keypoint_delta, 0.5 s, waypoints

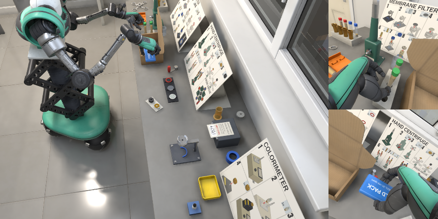R -91 991 1185, -3 99 16, 99 0 16, 51, tips 16 14 124, 24 80 125, 7 80 126, -10 43 56, -22 41 51. L -161 1093 1578, 58 70 -42, -59 0 -81, 16, tips 15 -25 124, 15 -69 126, 6 -43 74, -10 -41 66, -21 -39 60. Base. Camera 1933, -1 78 62, 100 1 0

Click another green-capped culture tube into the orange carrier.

R500500500515500502486500498t501518497i500491499m500491498r500500500l501499501 L517509488498500497503500504t500500500i500499500m500500500r500500499l500500500 B500500500
